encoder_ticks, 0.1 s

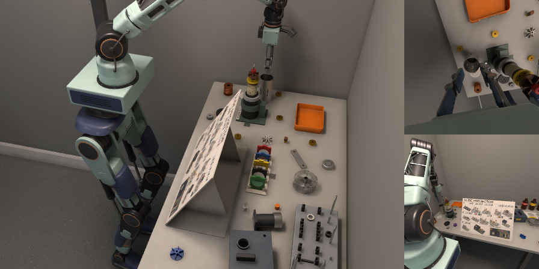R joints -25 49 20 76 -18 57 43, 513 363 174, 1 1 -100, 8 -100 -1, 46. Torso joints 427. Base. Camera 697 -1123 1109, -22 71 -66, 95 30 0
1766,2610,2276,2909,1845,2699,2540,46,427,0,0,2048

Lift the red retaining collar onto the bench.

1779,2568,2297,2887,1856,2769,2480,32,427,0,0,2048
